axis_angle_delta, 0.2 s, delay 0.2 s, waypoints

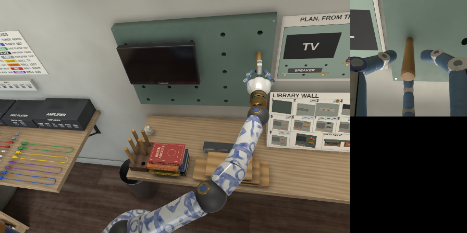R 733 -427 499, 100 -2 2, 0 87 49, 43, tips 0 -30 147, 26 15 146, -25 15 146. Base. Camera -135 -381 1186, 63 27 -73, 20 -96 -18

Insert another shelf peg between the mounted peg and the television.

position: -1.0 -0.2 0.0; rotation: 0.09 -0.36 0.93 0.3; gripper: 4.6; thumb: 0.0 -0.1 0.0; index: 0.1 0.1 0.0; middle: -0.2 0.1 0.0
base: 0.0 0.0 0.0
